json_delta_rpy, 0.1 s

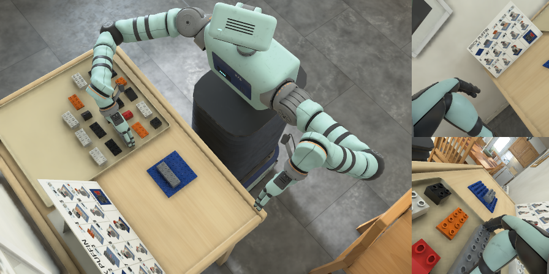R 507 -145 873, 0 0 -100, 13 99 0, 81, tips 13 -17 101, 18 93 102, 3 90 105. L 399 395 1148, 0 0 -100, -100 0 0, 81, tips 13 10 103, 18 -89 104, 3 -90 105. Base. Camera 876 514 2324, -36 -28 -89, -72 69 7

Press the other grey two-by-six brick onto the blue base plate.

{"right": {"grip": 0.93, "thumb": {"thumb_x": 0.0, "thumb_y": 12.9, "thumb_z": 3.5}, "index": {"index_x": 0.2, "index_y": -9.3, "index_z": 3.2}, "middle": {"middle_x": 0.0, "middle_y": -4.5, "middle_z": 0.9}}}
